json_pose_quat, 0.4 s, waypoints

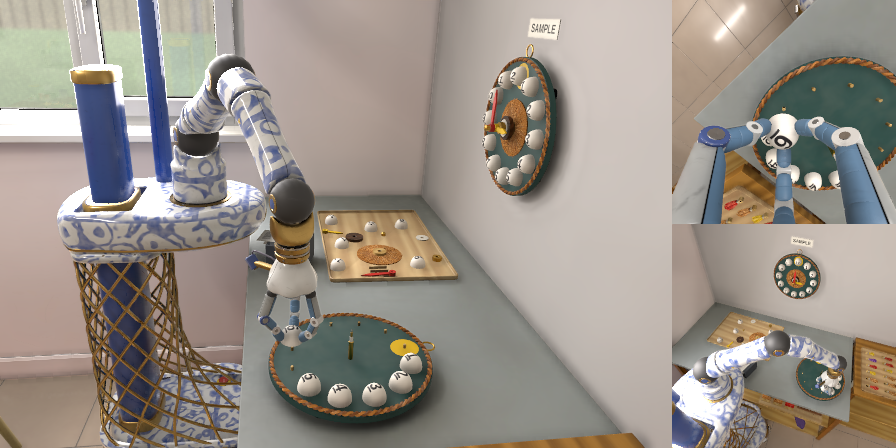R 286 -531 121, 0 0 -100, 93 38 0, 30, tips 0 -24 145, 19 11 146, -19 11 146. Base. Camera 259 -1326 660, 11 92 -38, 99 -11 3
{"arm": {"position": [0.286, -0.531, 0.121], "rotation": [0.001, 0.557, 0.831, 0.001], "gripper": 0.030, "thumb": [0.000, -0.024, 0.145], "index": [0.019, 0.011, 0.146], "middle": [-0.019, 0.011, 0.146]}, "base": [0.000, 0.000, 0.000]}

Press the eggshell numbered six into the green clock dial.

{"arm": {"position": [0.286, -0.529, 0.083], "rotation": [0.001, 0.551, 0.835, 0.001], "gripper": 0.015, "thumb": [0.000, -0.001, 0.133], "index": [-0.011, -0.006, 0.125], "middle": [0.010, -0.006, 0.125]}}
